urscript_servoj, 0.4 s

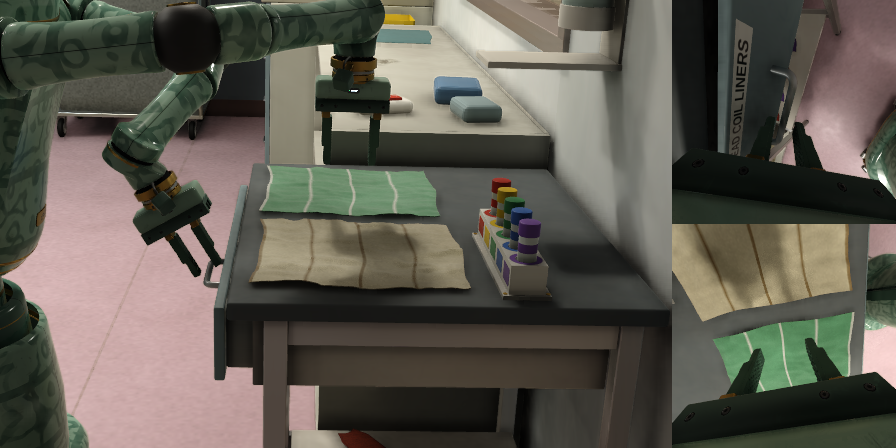R joints 118 12 -97 56 -115 111 97, 668 -102 874, -1 0 -100, -100 -1 1, 58. L joints 104 -16 -114 97 -155 99 2, 446 -118 700, 50 1 -86, -86 0 -50, 26. Torso joints 152. Base. Camera 592 -1578 1258, 4 95 -32, 100 -3 3
servoj([2.0529, 0.2147, -1.6928, 0.9800, -2.0117, 1.9389, 1.6922]) # right
rq_move(121) # right
servoj([1.8201, -0.2712, -1.9982, 1.6932, -2.7078, 1.7344, 0.0280]) # left
rq_move(195) # left
set_torso([0.152])
set_base([0.000, 0.000, 0.0000])

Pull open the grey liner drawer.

servoj([2.0415, 0.1368, -1.6981, 0.8563, -2.0100, 1.9318, 1.6503]) # right
servoj([1.7922, -0.2672, -2.0152, 1.6562, -2.7184, 1.7001, 0.0232]) # left
set_base([0.000, 0.000, -0.0004])
